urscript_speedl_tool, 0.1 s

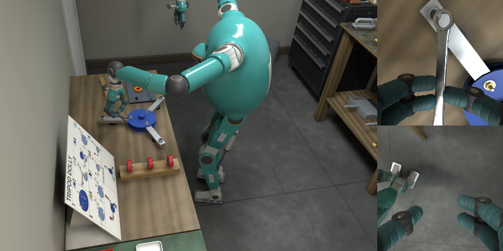R -2 977 2021, 0 100 0, -35 0 94, 40, tips 0 -29 145, 12 28 146, -12 28 146. L -281 1099 1313, -5 99 -10, 62 11 78, 5, tips 0 12 129, 12 -11 131, -12 -11 132. Base. Camera 1187, 3 66 75, 100 -5 0

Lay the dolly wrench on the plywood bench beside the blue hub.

speedl(in_tool([0.000, 0.000, 0.000, 0.00, 0.00, 0.00]), a=5) # right
rq_move(175) # right
set_thumb([0.000, 0.000, 0.000]) # right
set_index([0.000, 0.000, 0.000]) # right
set_middle([0.000, 0.000, 0.000]) # right
speedl(in_tool([-0.090, -0.127, 0.123, 0.23, -0.01, -0.48]), a=5) # left
rq_move(255) # left
set_thumb([0.000, 0.000, 0.000]) # left
set_index([0.000, 0.010, -0.012]) # left
set_middle([0.000, 0.016, -0.007]) # left
set_base([0.000, 0.000, 0.00])
